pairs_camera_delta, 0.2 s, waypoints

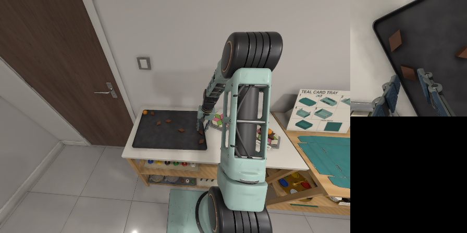R 186 81 811, 1 68 73, -98 -14 14, 39. Base. Camera 714, 0 -68 -73

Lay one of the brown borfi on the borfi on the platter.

position x=+0 y=+7 z=+9 | base forward=+0 left=+0 turn_left=+0.0
